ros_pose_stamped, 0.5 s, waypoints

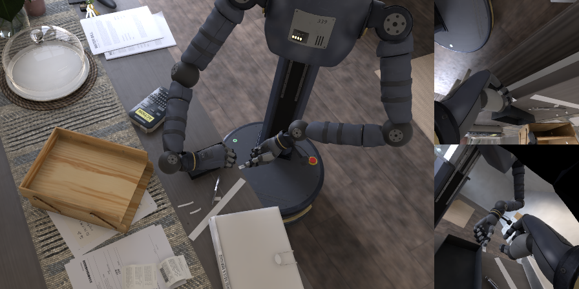R 415 -145 86, -33 57 -75, -38 65 66, 4, tips 15 33 124, 16 60 125, 6 44 74, -10 40 66, -21 39 60. L 360 -88 0, 59 -79 -18, 27 -1 96, 0, tips 15 -41 124, 17 -51 125, 6 -45 62, -10 -43 56, -22 -42 51. Camera 1285 -43 1433, -56 -10 -82, -26 96 7
right_pose: {position: {x: 0.4150, y: -0.1449, z: 0.0858}, orientation: {x: 0.243, y: -0.904, z: -0.339, w: 0.092}}
right_gripper: {position: 0.0039}
right_thumb: {thumb_x: 0.0154, thumb_y: 0.0330, thumb_z: 0.1243}
right_index: {index_x: 0.0156, index_y: 0.0603, index_z: 0.1250}
right_middle: {middle_x: 0.0063, middle_y: 0.0436, middle_z: 0.0741}
right_ring: {ring_x: -0.0097, ring_y: 0.0404, ring_z: 0.0660}
right_little: {little_x: -0.0214, little_y: 0.0389, little_z: 0.0597}
left_pose: {position: {x: 0.3596, y: -0.0878, z: 0.0003}, orientation: {x: 0.699, y: 0.319, z: 0.138, w: 0.625}}
left_gripper: {position: 0.0000}
left_thumb: {thumb_x: 0.0147, thumb_y: -0.0409, thumb_z: 0.1237}
left_index: {index_x: 0.0167, index_y: -0.0507, index_z: 0.1252}
left_middle: {middle_x: 0.0065, middle_y: -0.0455, middle_z: 0.0624}
left_ring: {ring_x: -0.0102, ring_y: -0.0430, ring_z: 0.0562}
left_little: {little_x: -0.0219, little_y: -0.0418, little_z: 0.0508}

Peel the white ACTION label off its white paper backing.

right_pose: {position: {x: 0.4147, y: -0.1450, z: 0.0858}, orientation: {x: 0.243, y: -0.904, z: -0.339, w: 0.092}}
right_thumb: {thumb_x: 0.0155, thumb_y: 0.0329, thumb_z: 0.1243}
right_index: {index_x: 0.0154, index_y: 0.0609, index_z: 0.1251}
right_middle: {middle_x: 0.0062, middle_y: 0.0435, middle_z: 0.0741}
right_ring: {ring_x: -0.0097, ring_y: 0.0405, ring_z: 0.0661}
right_little: {little_x: -0.0212, little_y: 0.0389, little_z: 0.0598}
left_pose: {position: {x: 0.3596, y: -0.0879, z: -0.0014}, orientation: {x: 0.698, y: 0.320, z: 0.135, w: 0.626}}
left_thumb: {thumb_x: 0.0187, thumb_y: -0.0529, thumb_z: 0.1197}
left_index: {index_x: 0.0197, index_y: -0.0367, index_z: 0.1192}
left_middle: {middle_x: 0.0065, middle_y: -0.0451, middle_z: 0.0628}
left_ring: {ring_x: -0.0104, ring_y: -0.0433, ring_z: 0.0561}
left_little: {little_x: -0.0215, little_y: -0.0418, little_z: 0.0507}
